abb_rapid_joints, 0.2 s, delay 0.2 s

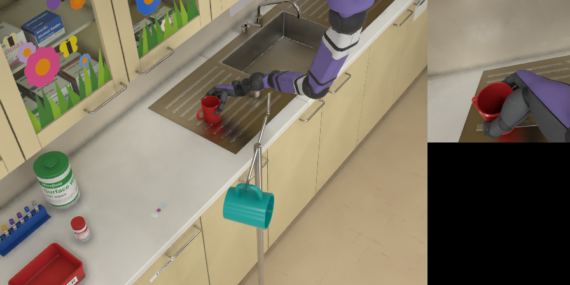R joints 17 13 59 -39 -18 50, 555 56 67, 23 73 -65, 95 -31 -1, 79, tips 15 1 122, 21 99 120, 4 90 123, -12 93 120, -28 91 104. Torso joints 529. Base. Camera -720 1414 1703, 49 -52 -70, -77 -63 -7
MoveAbsJ [16.5,12.7,58.7,-38.7,-17.5,50.1], vmax, fine, tool0;
g_MoveTo 78.5;
Set_thumb [15.1,1.3,122.0];
Set_index [21.1,99.4,120.4];
Set_middle [4.4,90.3,122.8];
Set_ring [-12.4,92.9,119.6];
Set_little [-28.1,91.2,103.5];
Set_torso [528.9];
Set_base [0.0,0.0,0.0];

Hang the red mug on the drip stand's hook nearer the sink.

g_MoveTo 72.7;
Set_thumb [15.1,6.9,122.0];
Set_index [21.4,96.8,120.9];
Set_middle [4.4,85.4,122.9];
Set_ring [-12.4,88.7,119.6];
Set_little [-28.0,89.8,104.5];
Set_base [0.0,0.3,0.0];
